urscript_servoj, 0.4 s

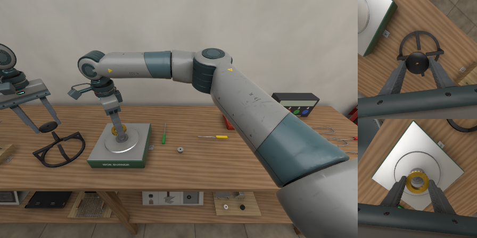R joints 98 0 -93 74 -82 89 -34, 624 111 125, 0 0 -100, 95 31 0, 57. L joints 97 48 -87 84 -87 99 -113, 671 368 159, 0 0 -100, -50 87 0, 58. Torso joints 692. Base. Head -15 40. Camera 139 -19 547, 74 -19 -65, -25 -97 0
servoj([1.7133, -0.0012, -1.6238, 1.2971, -1.4233, 1.5573, -0.5894]) # right
rq_move(142) # right
servoj([1.6931, 0.8377, -1.5123, 1.4686, -1.5107, 1.7273, -1.9798]) # left
rq_move(139) # left
set_torso([0.692])
set_base([0.000, 0.000, 0.0000])
set_head([-0.2554, 0.7015])

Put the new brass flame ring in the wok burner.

servoj([1.6815, 0.0016, -1.6426, 1.3079, -1.4491, 1.5296, -0.5832]) # right
rq_move(162) # right
rq_move(158) # left
set_base([0.000, 0.000, 0.0004])
set_head([-0.2538, 0.7014])
